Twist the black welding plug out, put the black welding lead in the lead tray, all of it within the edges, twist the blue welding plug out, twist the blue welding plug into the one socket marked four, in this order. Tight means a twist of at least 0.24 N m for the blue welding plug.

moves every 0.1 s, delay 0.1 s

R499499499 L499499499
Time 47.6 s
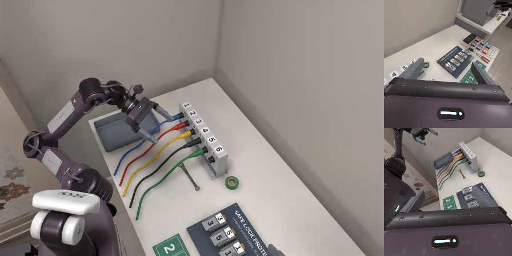C550 R542707318457544579589533531110e517701211 L480709421580545461460492409110e370720411

R499498499 L499498499
R499494499e500494501 L499494499e501494501
R499489498e500489501 L499488498e500488501
R499484498e500484501 L499483498e500484501
R499480498e501482502 L499480498e502483503
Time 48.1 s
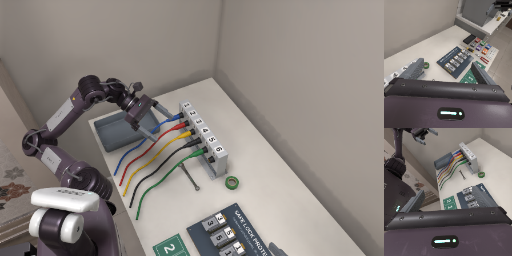C550 R542703318457544579589533531110e517698212 L480705421580545461460492409110e370718412

R499475499e501478503 L500475499e502479504
R499479499e501480502 L500478499e501480502
R499482499e501482501 L499482498e501482501
R499481498e501481501 L499481498e500481500
R499480498e500480501 L499480499e500479501
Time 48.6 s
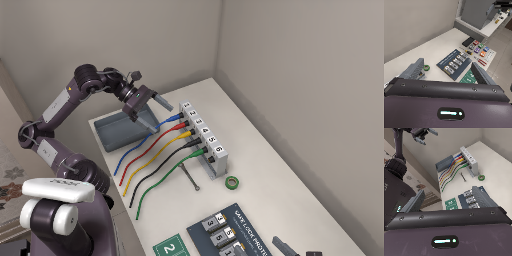C550 R542692319457544579589533531110e518688212 L480694421580545461460492409110e371707412

R499481498e500481501 L499481499e501481501
R499482499e501482501 L499481498e501482501
R499481499e501481501 L499480498e501481501
R499479499e501479501 L500479499e501479501
R499479498e500479501 L500479499e501478501
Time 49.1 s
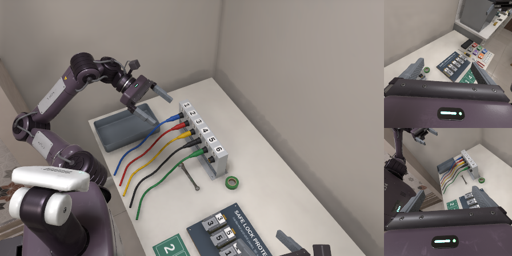C550 R542681319457544579589533531110e518677212 L480683421580545461460492409110e371697412

R499480498e500479501 L499480498e500479501
R499479498e500480501 L499479498e501480501
R499480498e501481501 L499480498e501481501
R499480499e501480501 L499479499e501480501
R499480499e501480501 L499479499e501480501
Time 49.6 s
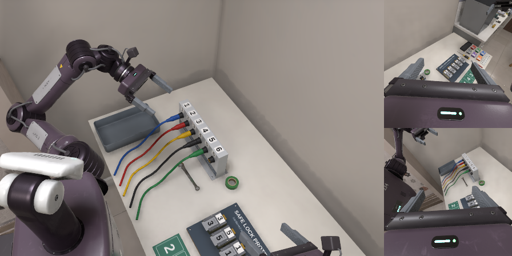C550 R542671318457544579589533531110e517666212 L480673421580545461460492409110e371685412

R499481499e501481501 L499481498e500480501
R499481498e501481501 L499482498e500481501
R499480498e500480501 L499480498e501480501
R499480498e500480501 L499480499e501480501
R499483498e500482501 L499482499e500481500
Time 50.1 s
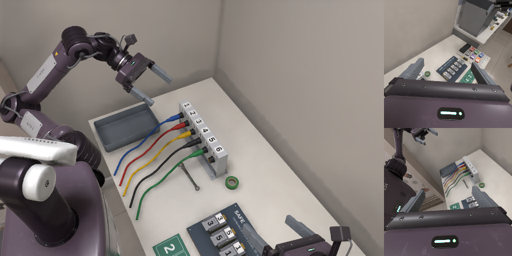C550 R542659318457544579589533531110e517655212 L480661421580545461460492409110e370675412

R499487499e500485500 L499486498e500484500
R499492499e501489500 L499492498e500489499
hold
hold
hold
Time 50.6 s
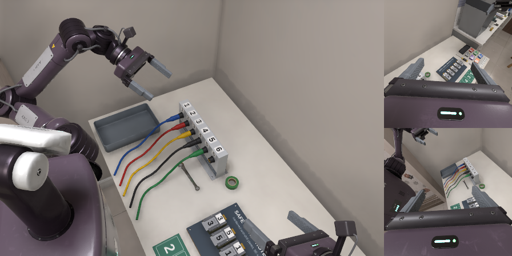C550 R542655319457544579589533531110e517648211 L479657421580545461460492409110e370667411

hold
R499498498 L499498498
L501499499
L505503500501498501500
L511508502503496503491
L521515503505494504500
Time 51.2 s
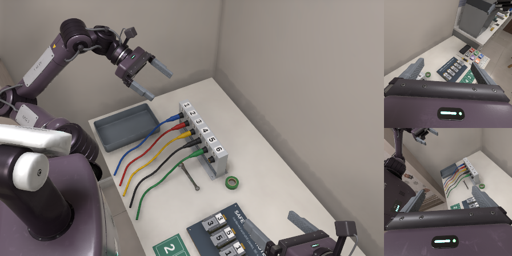C550 R542654318457544579589533531110e517648211 L481657421580546463462492408110e370668412

L529523504506491506481
L535530504508488508500
L538535503509487509474
L538539499509487509500e520488527
L535541495510486509490e526487531
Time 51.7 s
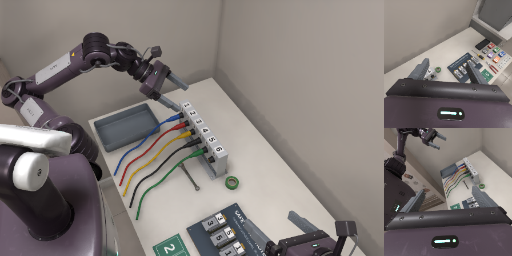C550 R542654318457544579589533531110e517648211 L498672421579559484479503402081e376663418

L532543491510486509500e535485535
L530544488509486509490
L528544486509487509500
L525545484509488509490
L524545481508489508500
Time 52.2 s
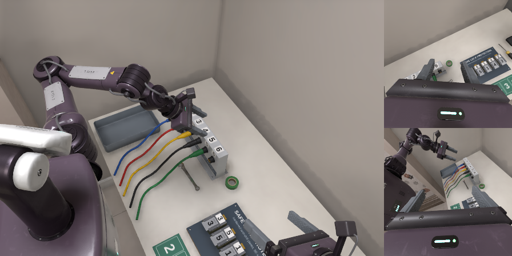C550 R542654318457544579589533531110e517648211 L515696414570570516502521402061e400656434

L523545479507490506487
L522545478506491505500e589507512
L520546476505493505500e588499501
L519545476505494505500e587493489
L518545477505494505500e587489478
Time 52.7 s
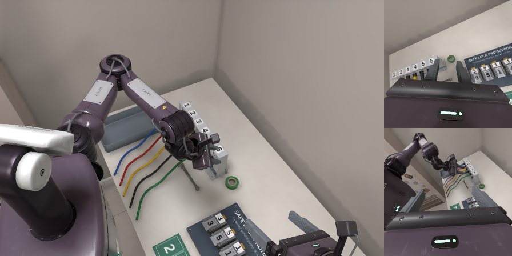C550 R543655318457544579589533531110e517648211 L526722401558573537515535407038e446657436

L517546477505494504500e585488466
L515547479504494504500e577492458
L515547482504494504500e566502453
L515545486504494504500e550515456
L512540490503495503500e533523467
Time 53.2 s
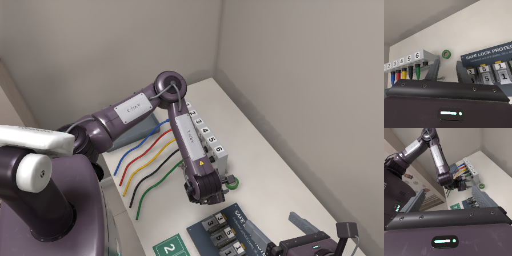C550 R543655318457544579589533531110e517649211 L535748389548572551523545414038e486654410

L509534494501497502500
L505524499501498502500
L503512501
L500505501
L499500500500500500500
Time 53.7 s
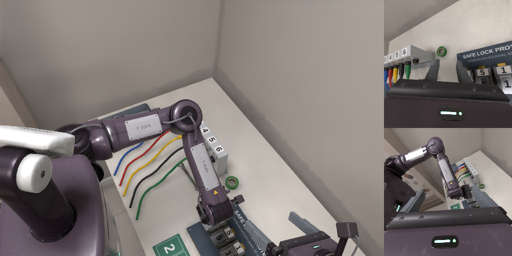C550 R543654318457543579589533531110e517648211 L540764386542571557527550418038e494664397

L498499500
hold
hold
hold
L498499501
L497499501
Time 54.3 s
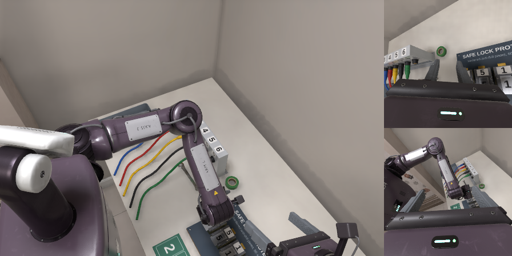C550 R543654318457543579589533531110e517648211 L540765386542571557527550418038e494664397

hold
hold
hold
B499505503
B496515508
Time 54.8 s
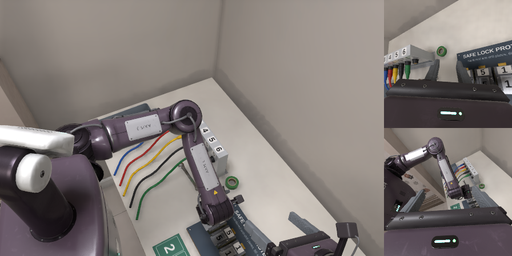C550 R543654318457543579589533531110e517648211 L539765386542571557527550418038e494664397

B491529515
B487541522
B485549527
B483554529
B483555529
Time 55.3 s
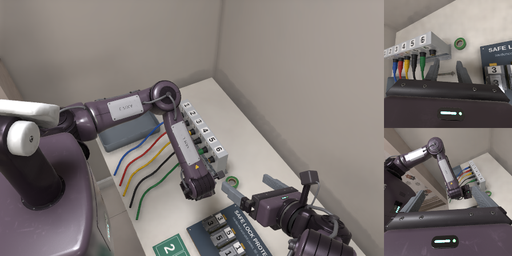C550 R529654345451544575587533537110e514649233 L521765413537571560533550420038e477664417

B484552528
B486545525
B488536520
B492524513
B497511506
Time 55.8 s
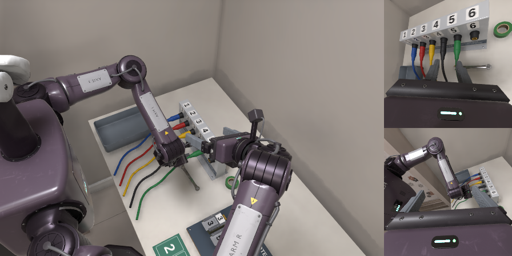C550 R510654377444544570583533545110e504648264 L496765443532571563541550423038e451664444

hold
hold
hold
hold
hold
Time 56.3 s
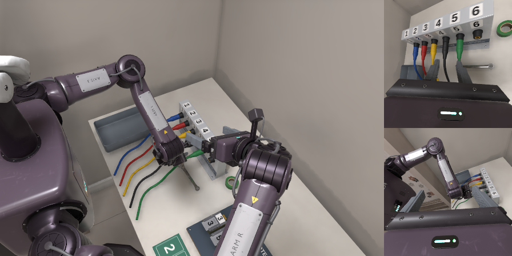C550 R511655376444543570583533546110e503648268 L496765443531571564541551424038e448664447

hold
hold
hold
hold
L502505505500500500497
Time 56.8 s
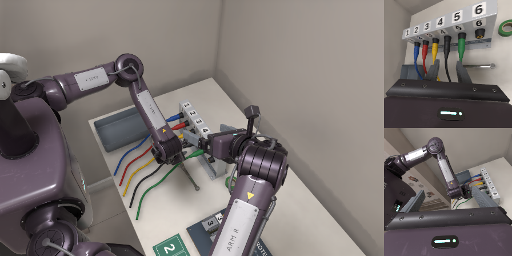C550 R510654378444544570583533546110e503648268 L495765444531571563541550424038e448664447

L504512512
L506517518
L508520521e494512505
L509522522e489519509
L508522522e487521510
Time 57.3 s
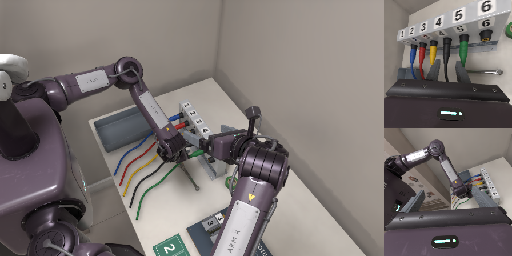C550 R510654378444543570583533546110e503648268 L499773452531571564541551424035e446668449

L508521521e488519508
L509521521e492517503
L508520520
L507518518e498513496
L506513513e497512497
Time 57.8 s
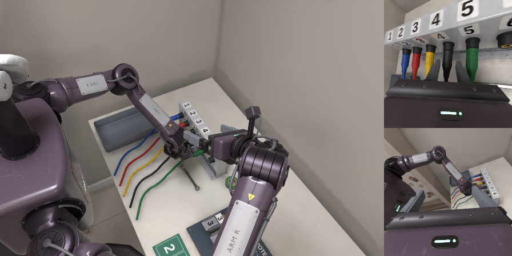C550 R510654378444544570583533546110e503649268 L504785464531571564541551424035e441677451

L503508508500500500465e498511497
L500504503
L499500501499500499500
L499499500
L499499499500500500500
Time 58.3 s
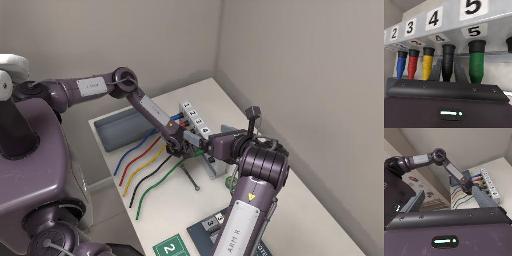C550 R510654377444543570583533546110e503648268 L505789468531571563541550424024e440681451

hold
L499500499499500499500
L499500498493500497500
L499501498487500493500
L499502497481500490500e475492526
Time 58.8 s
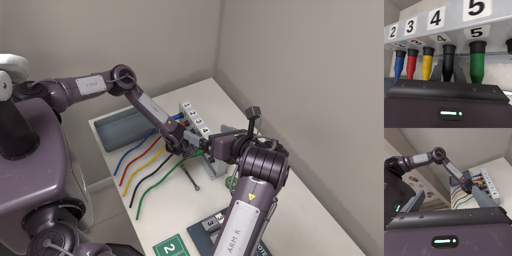C550 R510654377444543570583533546110e503648268 L505789468533573559543544421023e438680453

L499501497477500488500
L499501497476500488500
L500501497477500488500
L500501497477500488500
L500500497478500489500
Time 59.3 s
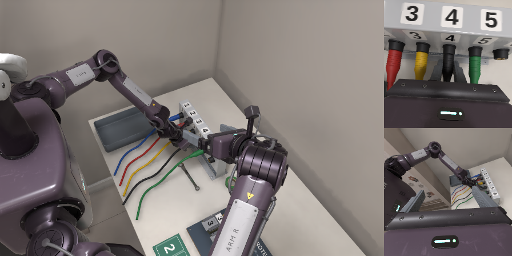C550 R509654378444544570583533546110e503649268 L506789467551582526548498412023e423675466

L500500497482500491500
L500500497486500493511
L500500498492500496500
hold
hold
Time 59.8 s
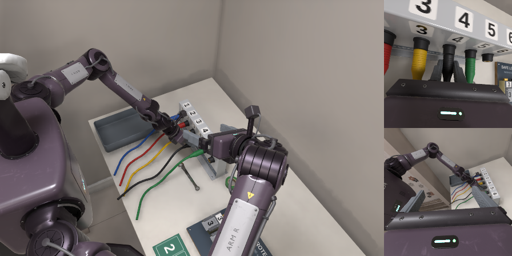C550 R509654378444544570583533546110e503648268 L506789466562578505545469416023e413677470

hold
hold
L498499500502500501500
L497500500510500505500
L498500501520500510500
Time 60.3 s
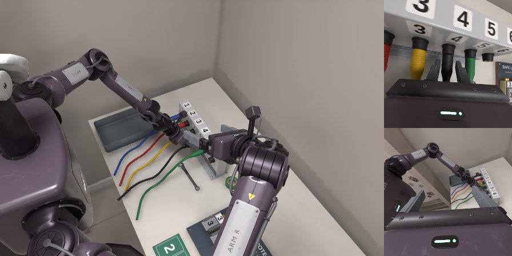C550 R510654378444544570583533546110e503648268 L506789466562578506545470416034e413677470

L499500501528500515500
L499499501533499517500
L499498502535499518500
L498497502534500518500
L497497501529500515500
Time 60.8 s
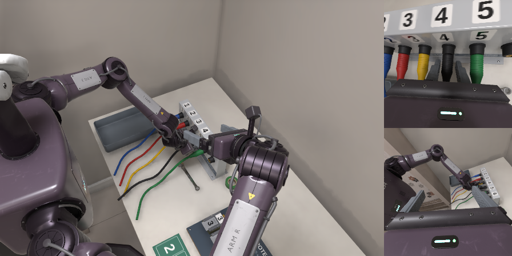C550 R510654378444544570583533546110e503648268 L506790467540579547546528416034e430678461

L497497500523500512466
L497497500513499507500
hold
hold
hold
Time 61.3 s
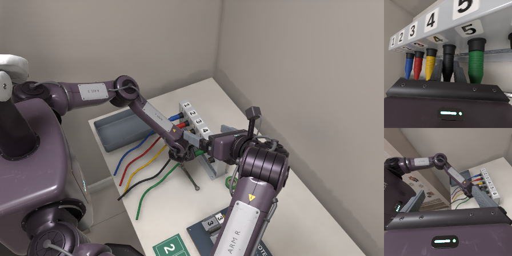C550 R510654377444543570583533546110e503648268 L505788468526564572538562431023e441687447

hold
L499501500499500499500
L499501499492500496500
L499502499485500492500
L499502498479500489500
L498502497476500487500e477479530
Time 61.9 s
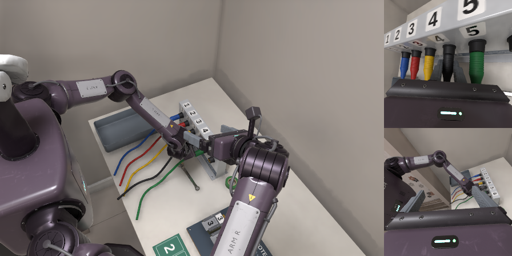C550 R510654377444543570583533546110e503648268 L505788467530570564541552425023e438683452

L497502496475500487500
L496503495475500487500e464496526
L495502494475500487500e461505522
L495502494475500487500
L494501493475500487500
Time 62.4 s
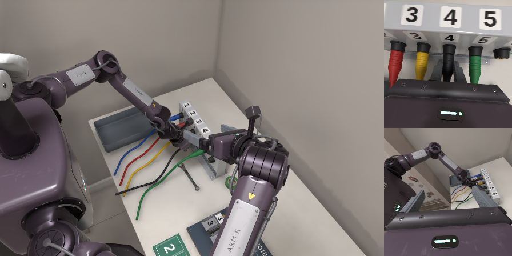C550 R510654378444543570583533546110e503648268 L506789467548582532547506412023e420676467

L494501493475500487500
L494501493475500487500
L494501493476500488500
L494501493480500490500
L494501493484500492500
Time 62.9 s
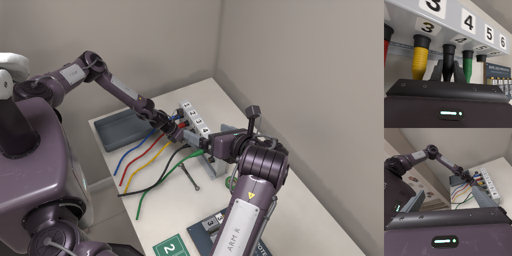C550 R510654378444544570583533546110e503648268 L506788466570571491541450424023e407681471

L494501493491500496500
L494501494497500499500
hold
hold
hold
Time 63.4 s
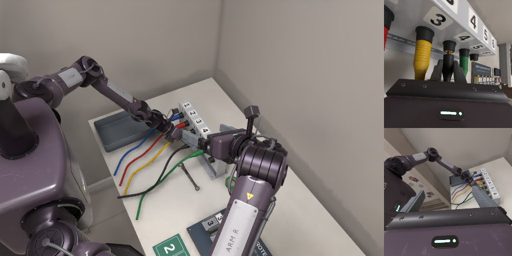C550 R509654378444544570583533546110e503648268 L504788465576562482536436432023e404685470

L498501497
L496500496
L493496494
L491490493501501502500
L492480494503500502500
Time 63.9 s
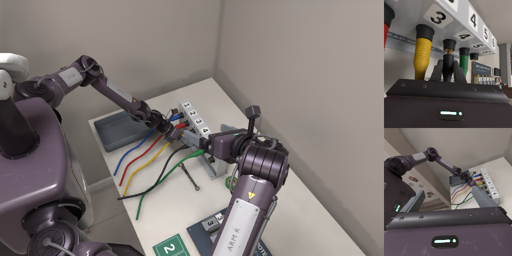C550 R510655378444544570583533546110e503648268 L504788464576562482537436432023e402684471

L491471496504500502500
L495462498505500503500e489472510
L500454501506500504500
L506449503506500504500
L510448505506501504500
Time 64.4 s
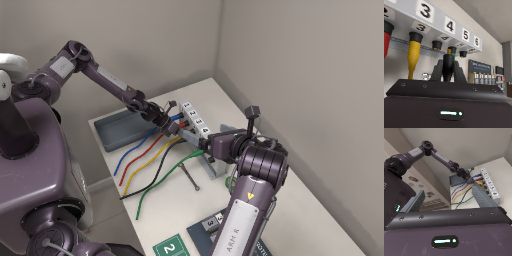C550 R510654378444544570583533546110e503648268 L501771463572568488540444427023e395671476

L511449510506501503500
L508452516507502502500
L502459523508504502500
L496466530509506501500
L487476538509508499500e486488501
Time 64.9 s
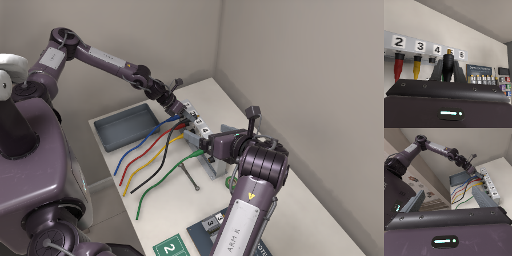C550 R510654378444543570583533546110e503648268 L505745470569572495539457419023e389660477

L481483545510510498500
L477486548511511497500
L475488550511511497500
L474489550511511497500
L475489549511512497500
